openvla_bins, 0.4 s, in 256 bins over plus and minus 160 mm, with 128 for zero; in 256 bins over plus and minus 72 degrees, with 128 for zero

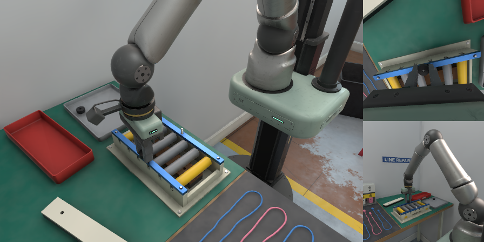R -86 73 639, 1 77 64, -57 -53 63, 24. Base. Camera 539, -1 -77 -64

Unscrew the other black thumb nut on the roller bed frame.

128 128 128 127 58 69 0 128 128 128
